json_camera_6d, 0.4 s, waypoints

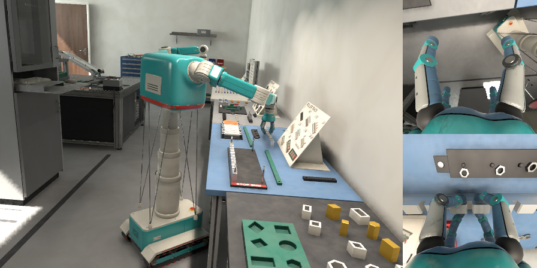R 417 -11 2057, -6 96 28, 74 -14 65, 25, tips 0 -18 121, 19 0 122, 0 20 121, -20 0 122. L 3 -430 2480, -6 96 27, 59 26 -77, 126, tips 0 73 123, 73 0 123, 0 -73 123, -73 0 123. Base. Camera 559, 6 -96 -27
{"right": {"position": [0.417, -0.011, 2.057], "rotation": [-0.667, -0.244, 0.704, 0.743, -0.142, 0.654], "gripper": 0.025, "thumb": [0.000, -0.018, 0.121], "index": [0.019, 0.000, 0.122], "middle": [0.000, 0.020, 0.121], "ring": [-0.020, 0.000, 0.122]}, "left": {"position": [0.003, -0.430, 2.480], "rotation": [0.807, -0.111, 0.579, 0.587, 0.256, -0.768], "gripper": 0.126, "thumb": [0.000, 0.073, 0.123], "index": [0.073, 0.000, 0.123], "middle": [0.000, -0.073, 0.123], "ring": [-0.073, 0.000, 0.123]}, "base": [0.000, 0.000, 0.000]}

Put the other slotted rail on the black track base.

{"right": {"position": [0.414, -0.041, 2.032], "rotation": [-0.667, -0.245, 0.704, 0.743, -0.140, 0.655], "gripper": 0.010, "thumb": [0.000, 0.007, 0.104], "index": [-0.017, 0.000, 0.094], "middle": [0.000, -0.016, 0.093], "ring": [0.017, 0.000, 0.093]}, "left": {"position": [0.002, -0.431, 2.480], "rotation": [0.807, -0.113, 0.579, 0.587, 0.255, -0.768], "gripper": 0.126, "thumb": [0.000, 0.073, 0.123], "index": [0.073, 0.000, 0.123], "middle": [0.000, -0.073, 0.123], "ring": [-0.073, 0.000, 0.123]}, "base": [0.000, 0.000, 0.000]}
